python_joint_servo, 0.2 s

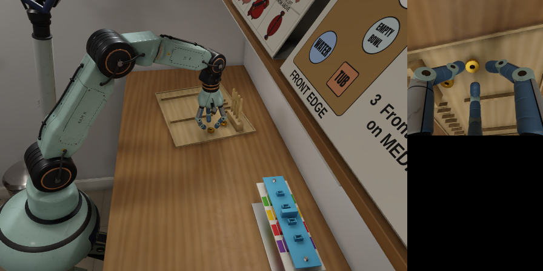R joints -28 21 84 -6 65 -120, 467 238 49, -1 0 -100, -86 51 1, 37, tips 0 -27 147, 23 13 146, -23 13 146. Torso joints 129. Base. Camera 319 -726 756, 10 78 -62, 99 -13 0
arm.servo_j([-0.482, 0.366, 1.460, -0.103, 1.140, -2.090])
arm.gripper.move(0.037)
arm.move_thumb(0.000, -0.027, 0.147)
arm.move_index(0.023, 0.013, 0.146)
arm.move_middle(-0.023, 0.013, 0.146)
torso.move(0.129)
base.move(0.000, 0.000, 0.000)

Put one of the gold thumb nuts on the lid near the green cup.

arm.servo_j([-0.480, 0.379, 1.439, -0.103, 1.146, -2.092])
arm.gripper.move(0.038)
arm.move_thumb(0.000, -0.027, 0.146)
arm.move_index(0.024, 0.014, 0.147)
